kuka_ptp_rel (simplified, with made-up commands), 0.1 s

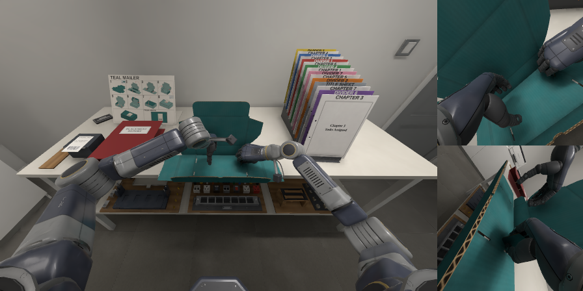R joints 46 55 -69 81 84 -56 -70, 588 -118 815, 46 15 -88, 13 96 23, 0, tips 16 46 120, 20 59 124, 4 58 124, -13 57 121, -28 59 109. L joints 23 77 -75 93 45 -83 56, 553 30 893, 4 -2 -100, -99 15 -5, 68, tips 15 -7 125, 21 -88 125, 4 -91 125, -12 -90 122, -28 -94 107. Torso joints 460. Base. Head 0 41. Camera 113 -1 1330, 75 0 -66, 0 -100 0

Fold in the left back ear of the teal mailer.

R: PTP_REL {A1 -0.01, A2 0.15, A3 0.07, A4 0.07, A5 0.06, A6 -0.11, A7 0.14}
R: SET_thumb({thumb_x -0.4, thumb_y -2.2, thumb_z 1.5})
R: SET_middle({middle_x -0.1, middle_y 0.8, middle_z 0.9})
L: PTP_REL {A1 5.90, A2 -0.91, A3 0.46, A4 1.08, A5 4.40, A6 5.37, A7 -9.74}
L: GRIP(65.4)
L: SET_thumb({thumb_x -0.1, thumb_y -1.4, thumb_z -0.4})
L: SET_index({index_x 0.0, index_y 1.5, index_z -0.1})
L: SET_middle({middle_x 0.0, middle_y 1.6, middle_z 0.1})
L: SET_ring({ring_x 0.0, ring_y -3.7, ring_z 0.0})
SET_torso({t1 -1.5})
